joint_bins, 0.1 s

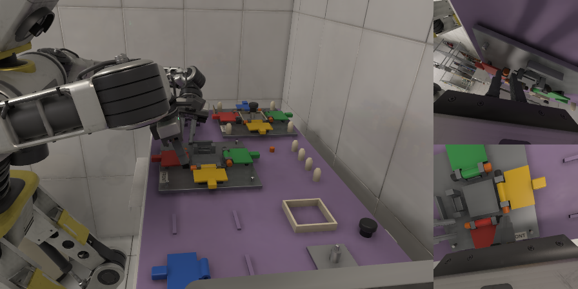R joints 109 18 -103 113 85 -78 -84, 401 -14 66, 31 0 -95, 0 -100 0, 0. L joints 64 54 -64 102 -61 71 133, 411 109 60, -16 -75 -64, 98 -3 -20, 19. Torso joints 332. Base. Camera 378 -732 461, 13 89 -44, 99 -13 3

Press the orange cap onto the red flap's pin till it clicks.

124 121 133 112 142 124 117 93 128 133 131 131 125 134 106 78 128 128 128 128
